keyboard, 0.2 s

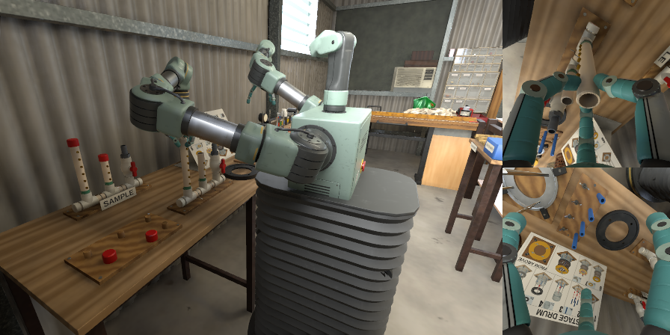R 67 136 1335, 0 100 0, -49 0 -87, 142, tips 0 -82 147, 71 41 147, -71 41 147. L -240 236 870, -2 100 2, -88 -1 -48, 17, tips 0 18 144, 12 -8 143, -15 -9 144. Base. Camera 482, 0 35 94, 100 0 0

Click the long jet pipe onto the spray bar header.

L> z19
